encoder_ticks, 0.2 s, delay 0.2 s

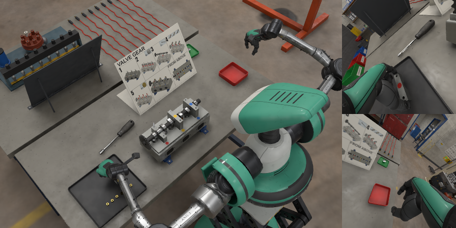R joints 124 87 -90 114 -102 85 -140, 472 -400 251, -1 0 -100, 97 -26 -1, 22, tips 15 21 124, 16 72 125, 6 44 74, -10 40 66, -21 39 60. L joints 125 98 -126 111 69 -48 24, 469 450 29, -1 0 -100, -100 -6 1, 54, tips 16 0 124, 15 -94 126, 7 -45 62, -10 -43 56, -22 -42 51. Torso joints 227. Base. Camera -257 697 1404, 47 -38 -80, -65 -76 -2
3462,3035,1022,3343,882,3019,459,22,15,21,124,16,72,125,6,44,74,-10,40,66,-21,39,60,3475,3164,611,3312,2833,1500,2321,54,16,0,124,15,-94,126,7,-45,62,-10,-43,56,-22,-42,51,227,0,0,2048

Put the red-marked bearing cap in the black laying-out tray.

3462,3035,1022,3343,882,3019,459,22,15,21,124,16,73,125,6,44,74,-10,40,66,-21,39,60,3469,3163,606,3310,2829,1509,2324,53,16,1,124,15,-95,126,7,-45,62,-11,-43,56,-22,-42,51,227,0,0,2048
